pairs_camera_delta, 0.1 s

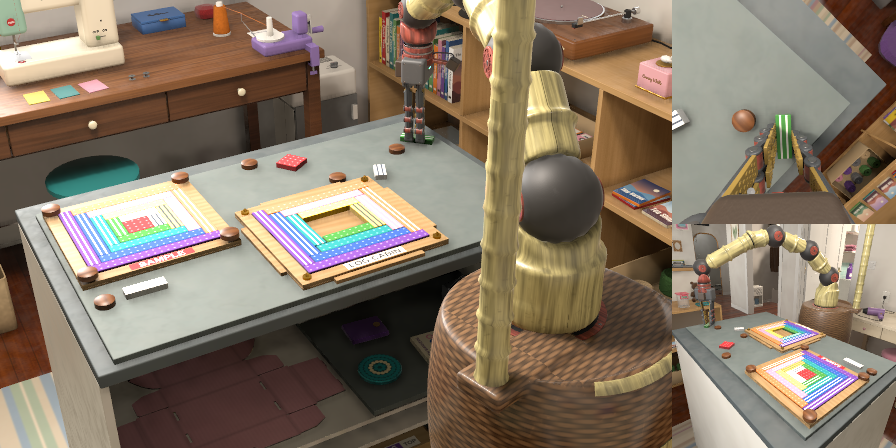R 181 -211 2122, 3 87 50, 34 -48 81, 24. Base. Camera 920, -3 -87 -50

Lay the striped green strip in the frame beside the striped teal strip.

position x=-1 y=-8 z=-7 rotation rx=+0.0 ry=+0.0 rz=+0.1 grip=-6 | base forward=+0 left=+0 turn_left=+0.0
